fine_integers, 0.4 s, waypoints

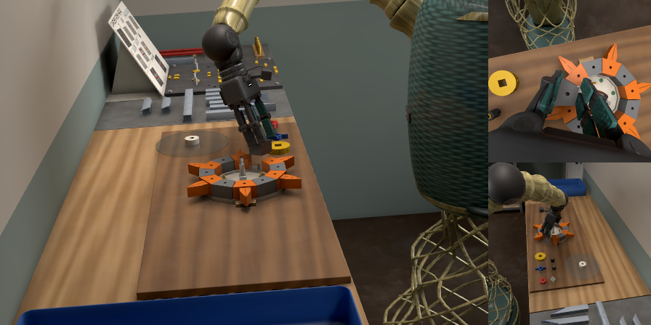R 548 41 113, -35 16 -92, 41 91 1, 34. Camera 440 1735 704, 8 -93 -36, -100 -6 -6
54794,4111,11272,-5695,-26913,-1256,3386

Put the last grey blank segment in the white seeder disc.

54774,4364,10644,-5613,-26964,-1144,31
